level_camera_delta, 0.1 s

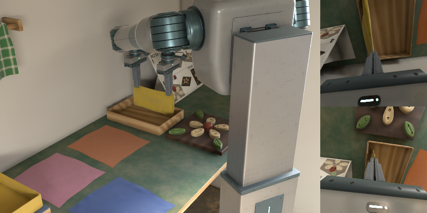R 27 749 1742, 2 100 3, -58 3 -81, 3. L -136 749 1856, 1 100 3, -57 3 -82, 3. Base. Camera 890, -1 43 90, 100 2 0

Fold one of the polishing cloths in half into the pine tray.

R484518479506500497503 L484518477506500496502 B500500500
